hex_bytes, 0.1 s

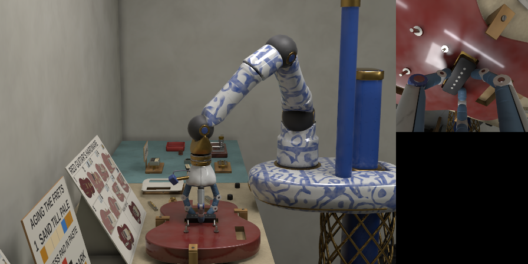R 5 532 1546, 0 100 1, 1 -1 100, 42, tips 0 -32 147, 24 14 146, -24 14 146. Base. Camera 600, 0 19 98, 100 1 0

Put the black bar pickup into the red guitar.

8017FD80D800800800CF7800800800800800800800800800800800800
